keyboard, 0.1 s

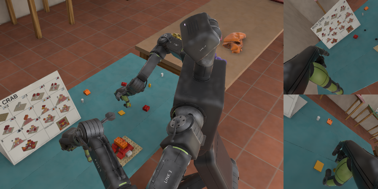R -73 1092 1180, 0 100 0, -65 0 76, 26, tips 16 18 107, 16 76 107, 6 44 74, -10 40 66, -22 39 60. L -199 827 641, 0 100 0, 76 0 -65, 72, tips 15 12 123, 15 -105 124, 6 -44 74, -10 -40 66, -22 -40 59. Base. Camera 1164, 2 65 76, 100 -4 0

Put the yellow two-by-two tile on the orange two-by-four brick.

R> a1 s1 x1 L> a1 f1 s1 x1
